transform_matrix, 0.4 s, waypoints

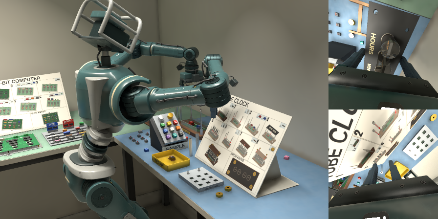R 382 -233 1006, 0 0 -100, -69 -73 0, 32. L 513 147 980, -1 1 -100, 100 0 -1, 99. Base. Camera -531 -1579 1512, 44 85 -28, 88 -47 -5
right matrix: 0.726 -0.688 -0.005 0.382 -0.688 -0.726 0.000 -0.233 -0.003 0.003 -1.000 1.006; gripper: 0.032
left matrix: -0.003 1.000 -0.010 0.513 1.000 0.003 0.009 0.147 0.009 -0.010 -1.000 0.980; gripper: 0.099
base: 0.000 0.000 0.000

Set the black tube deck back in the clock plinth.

right matrix: 0.726 -0.688 -0.004 0.382 -0.688 -0.726 0.000 -0.233 -0.003 0.003 -1.000 1.007
left matrix: -0.002 1.000 -0.001 0.513 1.000 0.002 0.004 0.148 0.004 -0.001 -1.000 0.969; gripper: 0.088
base: 0.000 0.000 -0.001
